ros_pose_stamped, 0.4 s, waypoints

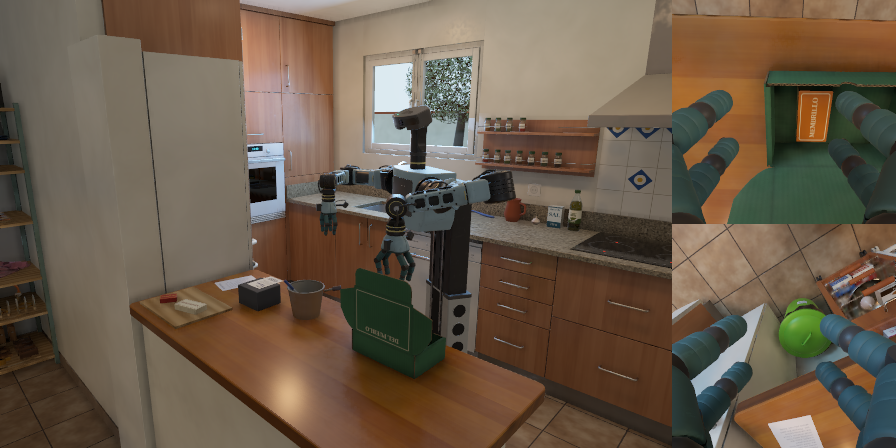R 368 -227 1136, 1 -2 -100, 0 100 -2, 46, tips 18 -31 131, 19 31 131, -19 31 131, -19 -31 131. L 309 415 1143, 0 0 -100, -52 86 0, 65, tips 19 41 131, 19 -41 131, -19 -41 131, -19 40 131. Base. Camera 818 1672 1627, -24 -94 -23, -97 25 -1
right_pose: {position: {x: 0.3681, y: -0.2271, z: 1.1359}, orientation: {x: 0.000, y: 1.000, z: -0.009, w: 0.005}}
right_gripper: {position: 0.0458}
right_thumb: {thumb_x: 0.0185, thumb_y: -0.0312, thumb_z: 0.1315}
right_index: {index_x: 0.0186, index_y: 0.0308, index_z: 0.1308}
right_middle: {middle_x: -0.0186, middle_y: 0.0307, middle_z: 0.1311}
right_ring: {ring_x: -0.0186, ring_y: -0.0311, ring_z: 0.1314}
left_pose: {position: {x: 0.3086, y: 0.4149, z: 1.1425}, orientation: {x: -0.268, y: 0.964, z: -0.001, w: 0.001}}
left_gripper: {position: 0.0652}
left_thumb: {thumb_x: 0.0187, thumb_y: 0.0407, thumb_z: 0.1309}
left_index: {index_x: 0.0186, index_y: -0.0407, index_z: 0.1310}
left_middle: {middle_x: -0.0186, middle_y: -0.0406, middle_z: 0.1313}
left_ring: {ring_x: -0.0186, ring_y: 0.0404, ring_z: 0.1309}
base: {forward: 0.0000, left: 0.0000, turn_left: 0.000}

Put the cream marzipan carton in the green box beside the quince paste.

right_pose: {position: {x: 0.3665, y: -0.2273, z: 1.1364}, orientation: {x: 0.000, y: 1.000, z: -0.009, w: 0.005}}
right_gripper: {position: 0.0460}
right_thumb: {thumb_x: 0.0184, thumb_y: -0.0314, thumb_z: 0.1315}
right_index: {index_x: 0.0186, index_y: 0.0303, index_z: 0.1311}
right_middle: {middle_x: -0.0186, middle_y: 0.0303, middle_z: 0.1311}
right_ring: {ring_x: -0.0186, ring_y: -0.0311, ring_z: 0.1315}
left_pose: {position: {x: 0.3070, y: 0.4149, z: 1.1430}, orientation: {x: -0.268, y: 0.964, z: -0.001, w: 0.001}}
left_gripper: {position: 0.0657}
left_thumb: {thumb_x: 0.0187, thumb_y: 0.0417, thumb_z: 0.1309}
left_index: {index_x: 0.0186, index_y: -0.0410, index_z: 0.1310}
left_middle: {middle_x: -0.0186, middle_y: -0.0410, middle_z: 0.1313}
left_ring: {ring_x: -0.0186, ring_y: 0.0407, ring_z: 0.1309}
base: {forward: 0.0059, left: 0.0000, turn_left: -0.018}
